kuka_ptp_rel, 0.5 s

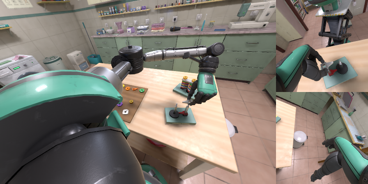R joints 106 47 -62 126 -103 106 -108, 417 -107 1144, 0 0 -100, 100 0 0, 96, tips 15 -12 123, 21 106 124, 4 106 125, -13 107 122, -28 104 102. L joints 94 43 -88 80 124 -103 -85, 447 192 941, -20 16 -97, 64 77 0, 10, tips 16 -28 124, 16 -61 126, 6 -44 68, -10 -41 60, -22 -41 55. Torso joints 235. Base. Head 56 38. Camera 107 71 1292, 35 65 -67, 82 -56 -11

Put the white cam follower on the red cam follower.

L: PTP_REL {A1 0.25, A2 -0.28, A3 -2.14, A4 -0.63, A5 0.22, A6 1.26, A7 -1.40}
L: GRIP(0.0)
